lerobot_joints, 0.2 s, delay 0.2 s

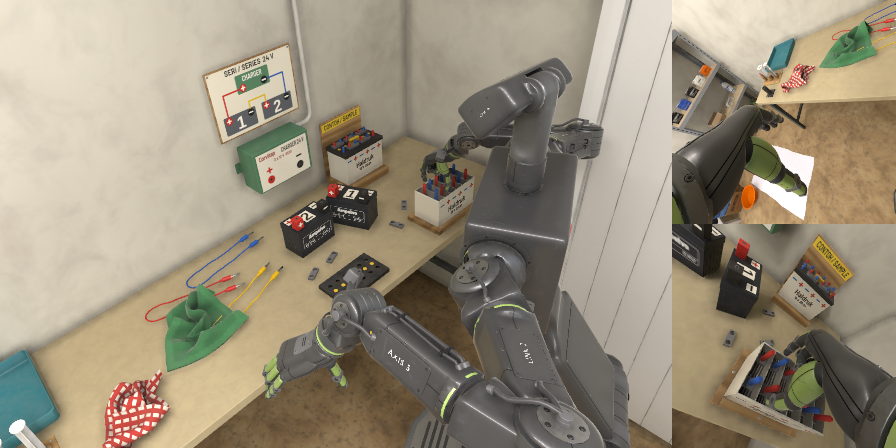R joints 120 122 -127 129 48 -63 42, 304 -485 146, 0 0 -100, 91 -41 0, 47, tips 15 4 124, 15 89 125, 6 44 70, -10 40 61, -22 41 55. L joints 60 118 -49 142 81 -64 52, 297 399 305, -1 1 -100, -96 -29 1, 96, tips 15 12 123, 21 -106 124, 4 -106 125, -13 -107 122, -28 -104 102. Torso joints 447. Base. Camera -21 816 1040, 37 -70 -61, -91 -40 -10
{"right_j1.pos": 120.2, "right_j2.pos": 121.7, "right_j3.pos": -126.7, "right_j4.pos": 129.0, "right_j5.pos": 48.2, "right_j6.pos": -62.9, "right_j7.pos": 41.6, "right_grip.pos": 49, "right_thumb_x.pos": 15.2, "right_thumb_y.pos": 4.3, "right_thumb_z.pos": 124.5, "right_index_x.pos": 15.2, "right_index_y.pos": 88.9, "right_index_z.pos": 125.5, "right_middle_x.pos": 6.1, "right_middle_y.pos": 44.4, "right_middle_z.pos": 69.7, "right_ring_x.pos": -9.8, "right_ring_y.pos": 40.3, "right_ring_z.pos": 61.1, "right_little_x.pos": -22.1, "right_little_y.pos": 40.7, "right_little_z.pos": 55.0, "left_j1.pos": 60.1, "left_j2.pos": 118.0, "left_j3.pos": -48.7, "left_j4.pos": 142.0, "left_j5.pos": 81.0, "left_j6.pos": -63.7, "left_j7.pos": 52.3, "left_grip.pos": 100, "left_thumb_x.pos": 15.0, "left_thumb_y.pos": 12.0, "left_thumb_z.pos": 123.1, "left_index_x.pos": 21.1, "left_index_y.pos": -105.7, "left_index_z.pos": 124.2, "left_middle_x.pos": 4.0, "left_middle_y.pos": -106.2, "left_middle_z.pos": 125.3, "left_ring_x.pos": -12.5, "left_ring_y.pos": -106.9, "left_ring_z.pos": 121.5, "left_little_x.pos": -28.1, "left_little_y.pos": -104.4, "left_little_z.pos": 102.2, "t1.pos": 447.2, "forward.pos": 0.0, "left.pos": 0.0, "turn_left.pos": 0.0}

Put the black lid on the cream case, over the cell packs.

{"right_j1.pos": 121.2, "right_j2.pos": 118.9, "right_j3.pos": -119.7, "right_j4.pos": 131.6, "right_j5.pos": 53.8, "right_j6.pos": -70.3, "right_j7.pos": 42.5, "right_grip.pos": 48, "right_thumb_x.pos": 15.2, "right_thumb_y.pos": 5.3, "right_thumb_z.pos": 124.5, "right_index_x.pos": 15.3, "right_index_y.pos": 88.7, "right_index_z.pos": 125.1, "right_middle_x.pos": 6.1, "right_middle_y.pos": 43.3, "right_middle_z.pos": 73.0, "right_ring_x.pos": -9.8, "right_ring_y.pos": 40.2, "right_ring_z.pos": 64.1, "right_little_x.pos": -20.8, "right_little_y.pos": 38.8, "right_little_z.pos": 59.0, "left_j1.pos": 60.1, "left_j2.pos": 118.0, "left_j3.pos": -48.3, "left_j4.pos": 141.8, "left_j5.pos": 81.4, "left_j6.pos": -63.9, "left_j7.pos": 52.2, "left_grip.pos": 100, "left_thumb_x.pos": 15.0, "left_thumb_y.pos": 12.0, "left_thumb_z.pos": 123.1, "left_index_x.pos": 21.1, "left_index_y.pos": -105.6, "left_index_z.pos": 124.2, "left_middle_x.pos": 4.0, "left_middle_y.pos": -106.2, "left_middle_z.pos": 125.3, "left_ring_x.pos": -12.6, "left_ring_y.pos": -106.9, "left_ring_z.pos": 121.5, "left_little_x.pos": -28.2, "left_little_y.pos": -104.3, "left_little_z.pos": 102.2, "t1.pos": 445.6, "forward.pos": 0.0, "left.pos": 0.0, "turn_left.pos": 0.0}
